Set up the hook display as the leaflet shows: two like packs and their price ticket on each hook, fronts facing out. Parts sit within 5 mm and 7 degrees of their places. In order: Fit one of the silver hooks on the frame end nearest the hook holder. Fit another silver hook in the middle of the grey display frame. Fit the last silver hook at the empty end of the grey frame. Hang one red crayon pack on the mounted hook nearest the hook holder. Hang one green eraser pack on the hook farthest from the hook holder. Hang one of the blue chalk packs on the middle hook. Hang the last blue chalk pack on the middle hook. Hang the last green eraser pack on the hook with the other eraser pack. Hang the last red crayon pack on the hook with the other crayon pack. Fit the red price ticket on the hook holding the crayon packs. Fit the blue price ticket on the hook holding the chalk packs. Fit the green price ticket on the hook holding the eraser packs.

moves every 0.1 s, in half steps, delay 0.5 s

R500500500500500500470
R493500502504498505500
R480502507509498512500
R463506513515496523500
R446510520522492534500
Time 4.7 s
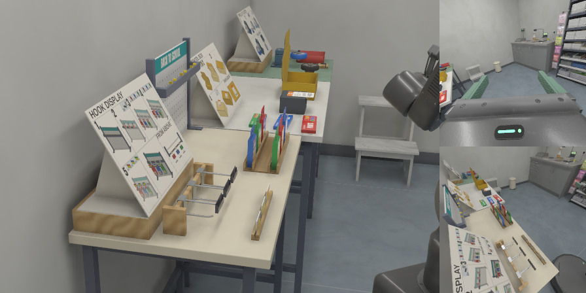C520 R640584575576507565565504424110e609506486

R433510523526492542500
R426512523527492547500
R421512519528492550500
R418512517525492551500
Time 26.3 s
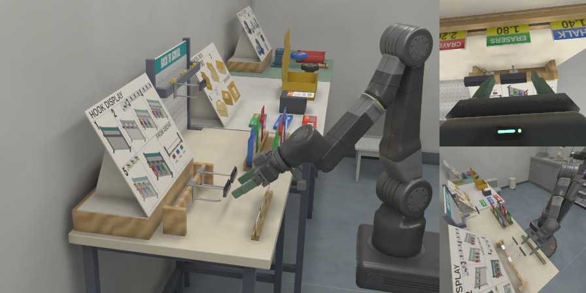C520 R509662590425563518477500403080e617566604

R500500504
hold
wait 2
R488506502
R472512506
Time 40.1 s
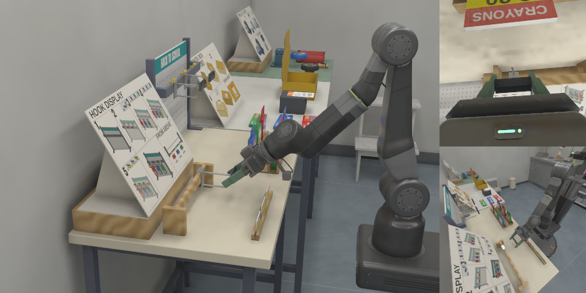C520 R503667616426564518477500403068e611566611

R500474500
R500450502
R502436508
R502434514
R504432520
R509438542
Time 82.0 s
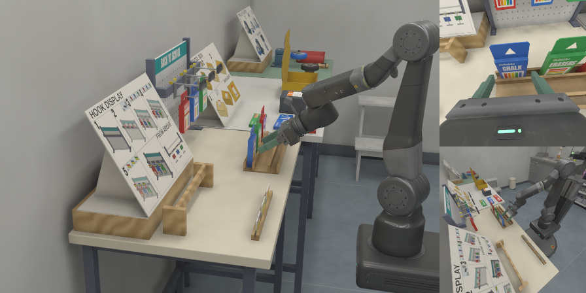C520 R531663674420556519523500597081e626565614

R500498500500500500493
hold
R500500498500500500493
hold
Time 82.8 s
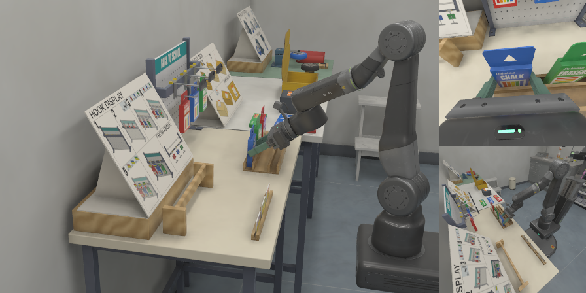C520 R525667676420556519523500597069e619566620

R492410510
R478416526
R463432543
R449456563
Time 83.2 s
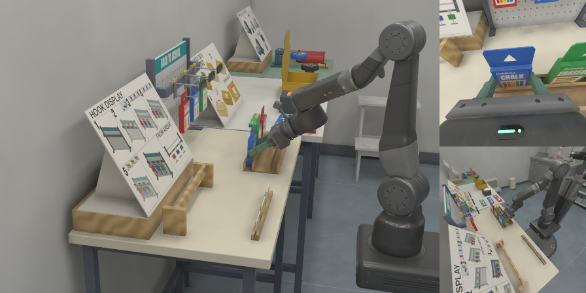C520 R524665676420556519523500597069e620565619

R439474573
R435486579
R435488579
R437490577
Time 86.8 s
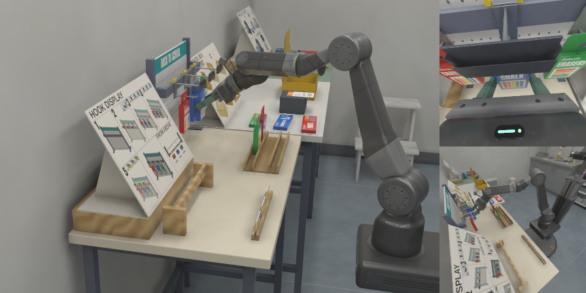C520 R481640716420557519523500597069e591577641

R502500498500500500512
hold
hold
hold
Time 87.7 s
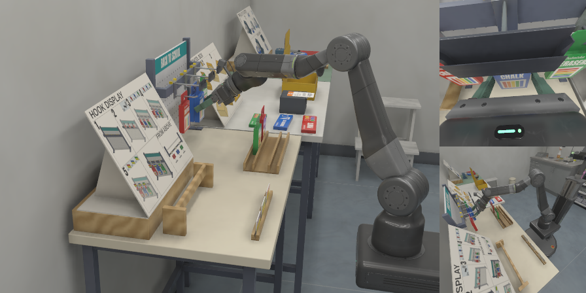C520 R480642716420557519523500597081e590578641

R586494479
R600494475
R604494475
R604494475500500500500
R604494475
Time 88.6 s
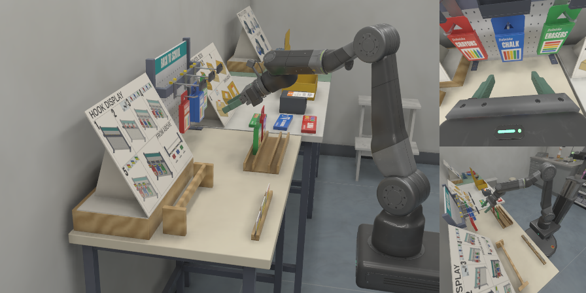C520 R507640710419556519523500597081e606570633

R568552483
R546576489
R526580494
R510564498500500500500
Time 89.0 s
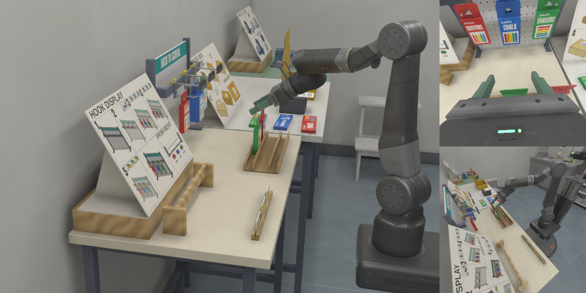C520 R527640705419555519523500597081e621566623

R502540498
hold
hold
R500498500
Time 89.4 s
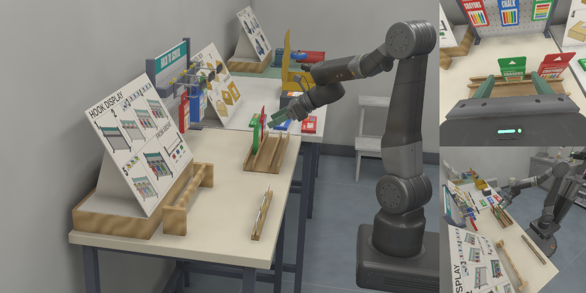C520 R543653701419555520523500597081e625565620

hold
hold
R500500498
R500500500
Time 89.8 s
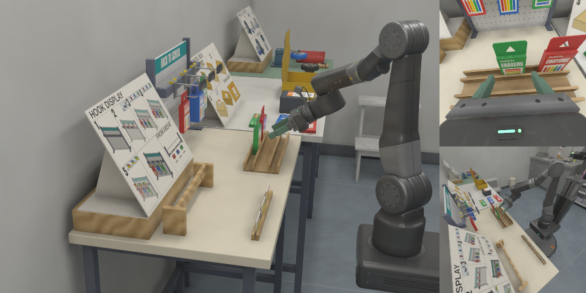C520 R544660701419555520523500597081e622566625

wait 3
R484508502
R470516504
R460520505
R456522505500498500500
R460520505
R470514504500500502493
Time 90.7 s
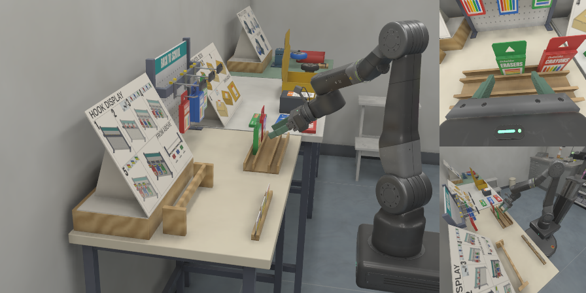C520 R544660701419555520523500597081e622566625

R484506502
R494502500
hold
hold
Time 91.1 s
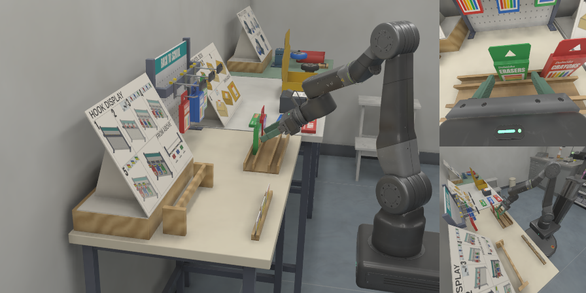C520 R535664703419555519523500597081e617567631

R500500498500500500493
hold
R500500500500500500493
hold
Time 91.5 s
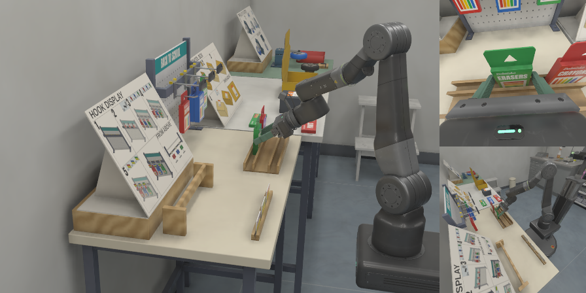C520 R531666704418555519523500597081e614569634

hold
hold
R500476498
R500448500
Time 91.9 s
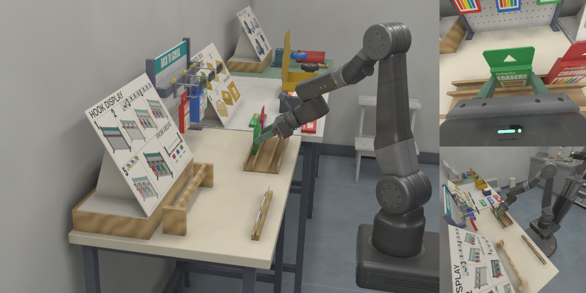C520 R531667704418555519523500597069e614569634

R498420502
R492408510
R478414528
R461432547
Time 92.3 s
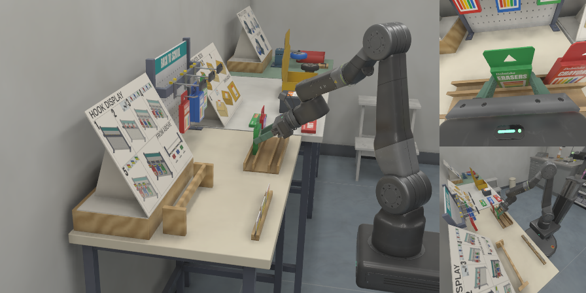C520 R531666704418555519523501597069e614569634

R449458567
R441476577
R437486583
R437488581
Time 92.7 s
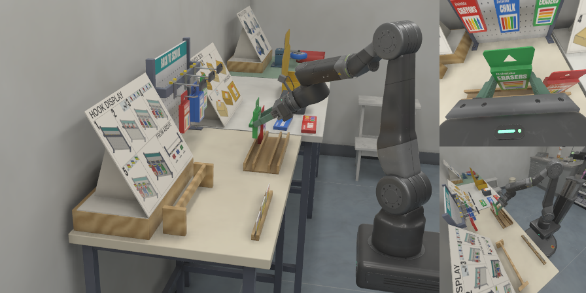C520 R530651705418555519523500597069e618567627

R439488581
R443488577
R455490561
R469492542502502502500
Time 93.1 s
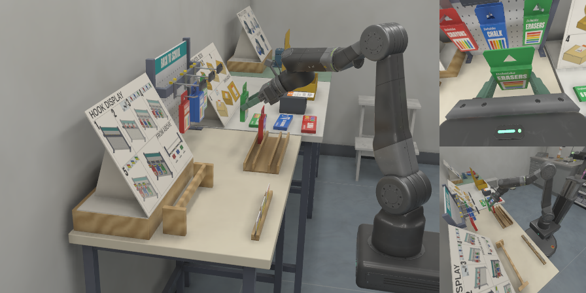C520 R518641721419555519523501597069e612569635

R486494520
R496496504
hold
hold
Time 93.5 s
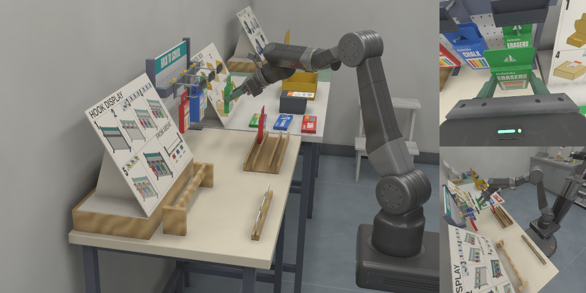C520 R506639737419555518523501597069e600577649

hold
hold
R502496496
hold
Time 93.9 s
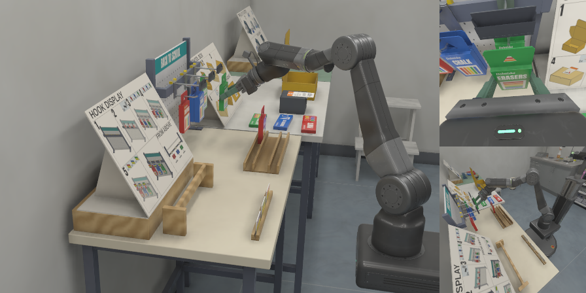C520 R502639743418554520523500597069e596580654

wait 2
R494498500
R484498502
R476498504
R472496504
R472498504
R474498504
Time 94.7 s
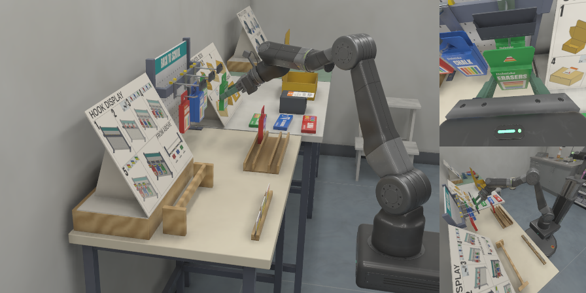C520 R502638743418554520523500597069e597580654

R476500504
R476504504
R476502502
R478500502
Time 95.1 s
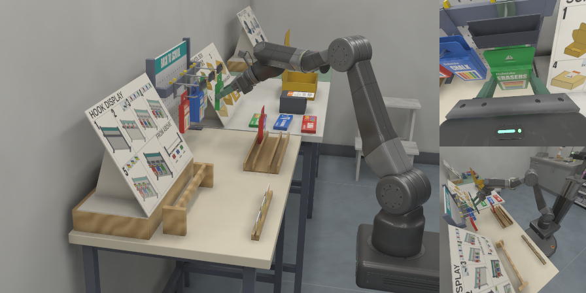C520 R498638744419555520523500597069e593582655

R484498502
R492500502
R498504500
R500508498
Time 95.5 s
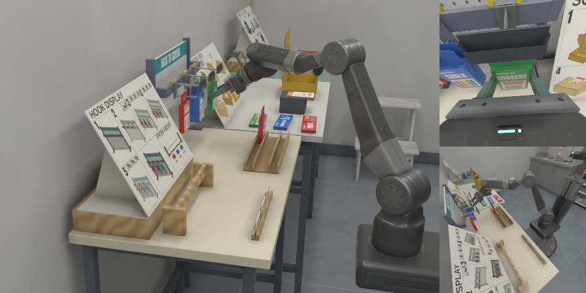C520 R492639745419555519523500597069e590585658

hold
hold
hold
R502498498500498500512
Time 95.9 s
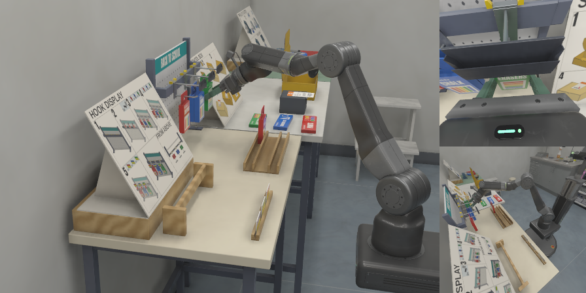C520 R487640746418554520523500597069e587587659

hold
R502498498500500500500
hold
hold
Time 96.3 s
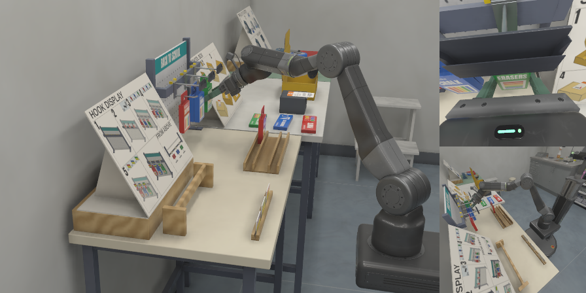C520 R487641747418554520523500597069e587587659

hold
R514498494
R536496488
R564494483
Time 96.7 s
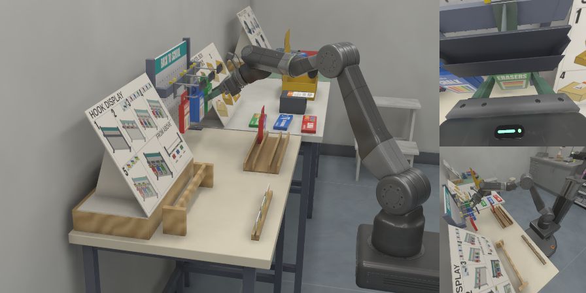C520 R487641747418555519523500597081e587587659

R588494479
R600494475
R602494473
R602494471
R604494469
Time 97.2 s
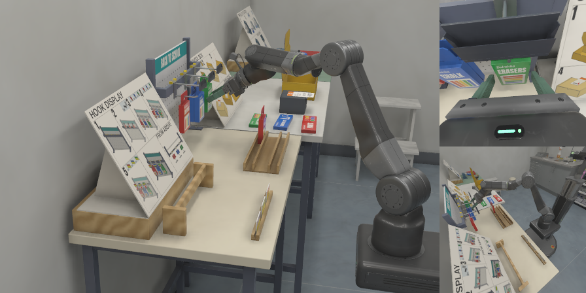C520 R493641745418554519523500597081e589585658

R604496467
R602496469
R596508471
R588526473500500498500
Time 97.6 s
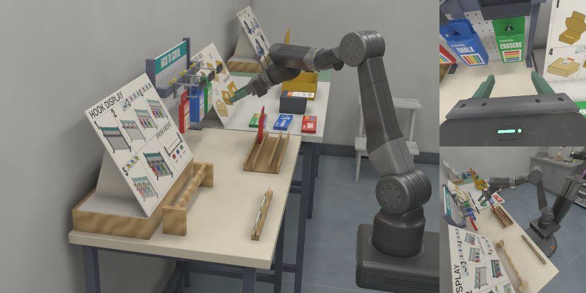C520 R514640740418554519523500597081e602577651

R570550477
R546574485
R524580492
R510564496
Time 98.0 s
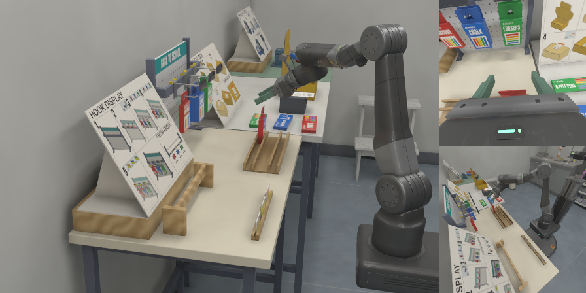C520 R534639734418554519523500597081e614571642

R502538496
R500516498
hold
hold
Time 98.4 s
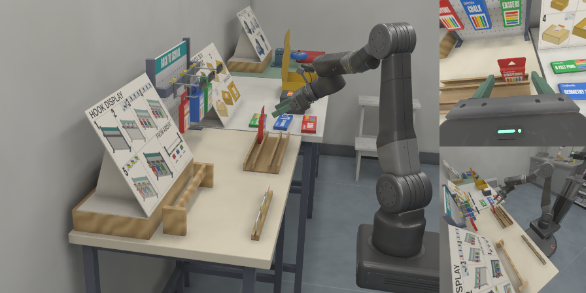C520 R550652729418554520523500597081e619569640

hold
R486506500
R470514504
R460520505
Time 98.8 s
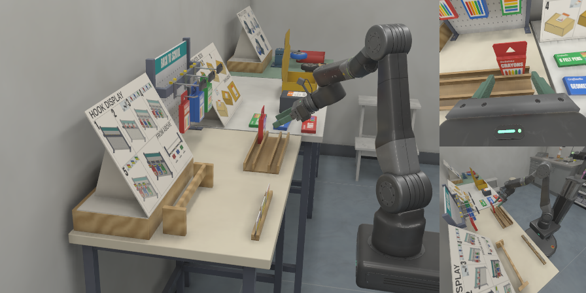C520 R550660729419555519523500597081e618571644

R458522505
R462520505
R470516504500502500493
R482508502
hold
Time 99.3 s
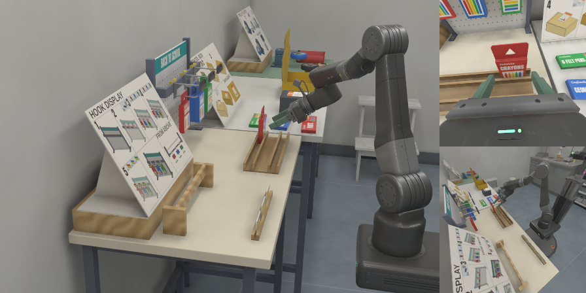C520 R546662730419555519523500597081e616572646

hold
R500498498500500502493
hold
R500500498500500500493
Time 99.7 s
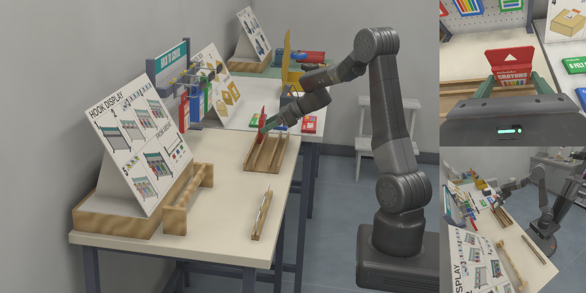C520 R538666731419555520524500597081e612574651

hold
R502500498500500500493
hold
hold
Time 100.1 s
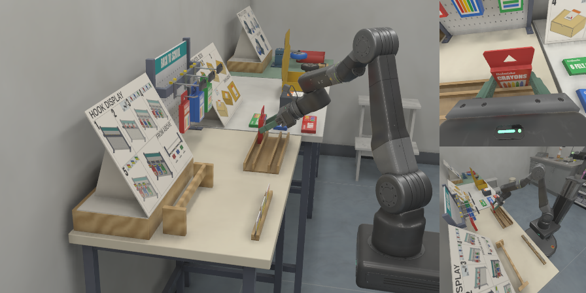C520 R538666732418554520524500597069e611575651

hold
R500478498
R500454496
R492434490
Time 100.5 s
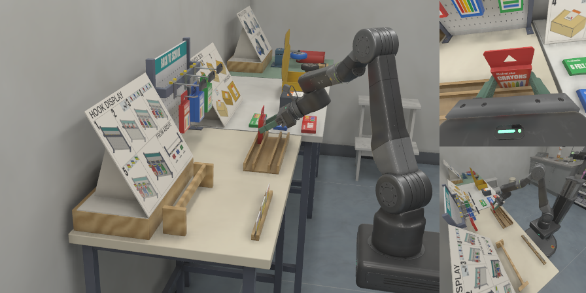C520 R538666732418554520524500597069e611575651

R482430482
R466442464
R451458447
R439470435
R433478429
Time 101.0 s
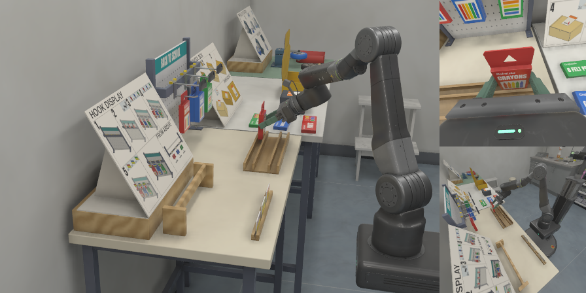C520 R538662731418554520524501597068e612573649

R431480427
R433478427
R433480425500498500500
R433480427
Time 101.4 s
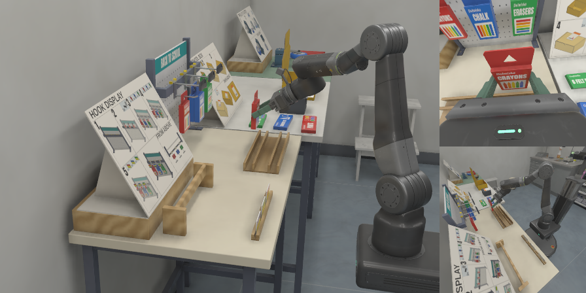C520 R531650725419555520524500597068e613570639

R433478427
R433478427
R433480429
R437482433
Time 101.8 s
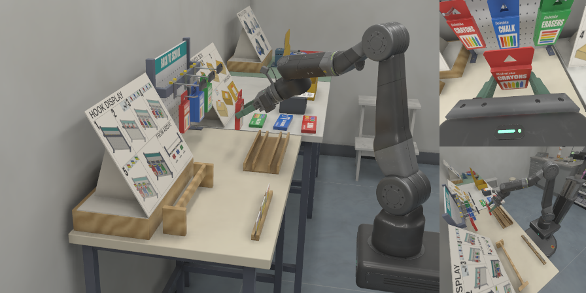C520 R514645708419555520524500597068e612568631

R451484447
R466488464
R484494480
hold
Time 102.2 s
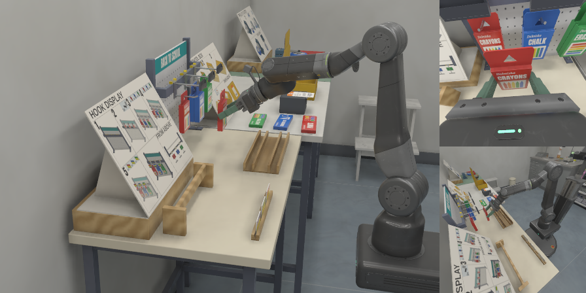C520 R498641692419555519523500597068e610568625

hold
hold
hold
hold
